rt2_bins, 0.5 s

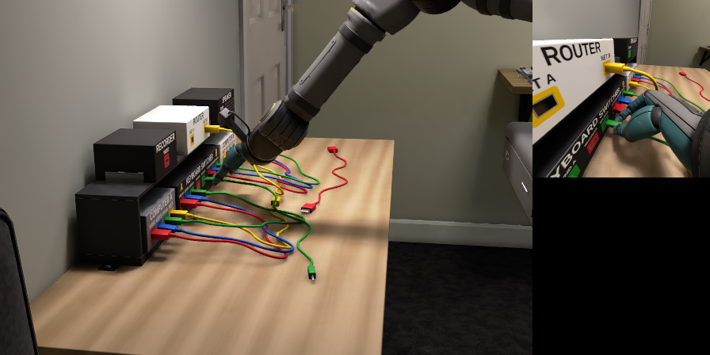R 649 -227 802, 72 -1 -70, -2 -100 0, 0, tips 8 35 103, 13 50 106, 6 38 53. Base. Camera 335 1009 1165, 17 -95 -28, -98 -17 -1

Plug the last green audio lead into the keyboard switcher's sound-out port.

0 129 129 127 128 128 128 255 128 128 128 128 128 128 128 128 128 128 128 128
